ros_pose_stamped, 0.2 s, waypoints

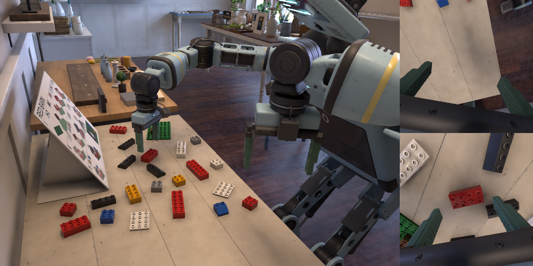R 618 -296 62, 0 0 -100, 76 65 0, 85. L 495 218 239, 0 -1 -100, -85 52 0, 110. Base. Camera 864 623 561, -39 -81 -44, -91 42 3
right_pose: {position: {x: 0.6182, y: -0.2957, z: 0.0616}, orientation: {x: -0.417, y: -0.909, z: -0.002, w: 0.000}}
right_gripper: {position: 0.0854}
left_pose: {position: {x: 0.4946, y: 0.2183, z: 0.2387}, orientation: {x: 0.489, y: -0.872, z: 0.002, w: 0.001}}
left_gripper: {position: 0.1100}
base: {forward: 0.0000, left: 0.0000, turn_left: 0.000}

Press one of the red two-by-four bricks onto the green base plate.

right_pose: {position: {x: 0.6186, y: -0.2945, z: 0.0614}, orientation: {x: -0.411, y: -0.912, z: -0.002, w: -0.001}}
left_pose: {position: {x: 0.4944, y: 0.2179, z: 0.2387}, orientation: {x: 0.489, y: -0.872, z: 0.002, w: 0.001}}
